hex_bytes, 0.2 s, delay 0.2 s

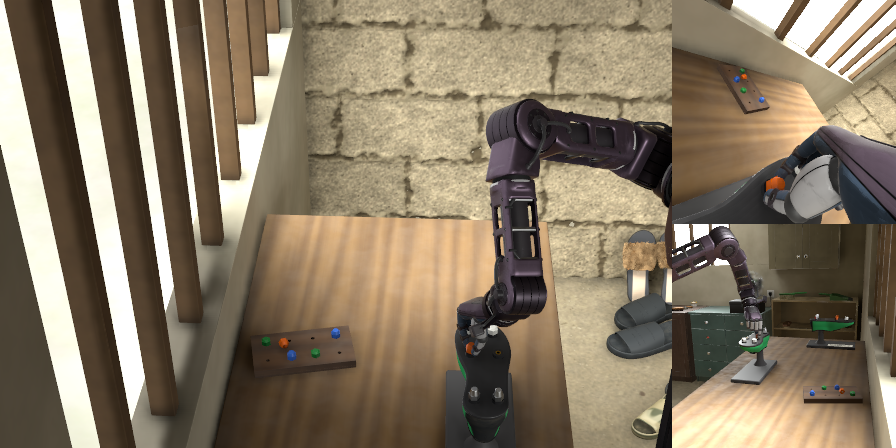R 196 1281 1404, -1 100 0, -50 0 87, 4, tips 14 28 104, 14 51 105, 6 37 53, -8 36 47, -18 35 43. Base. Camera 1451, -1 59 81, 100 3 0

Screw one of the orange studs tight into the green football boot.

80F7FA7FF80F805336DA58007E07FE7F8819801800800800800800800800800800800800800
